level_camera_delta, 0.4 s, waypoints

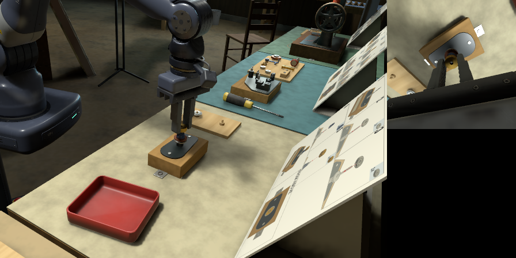R 6 334 615, 1 100 0, -69 0 -73, 24. Camera 424, 5 49 87, 100 -9 0

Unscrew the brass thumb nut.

R500500500500498500510
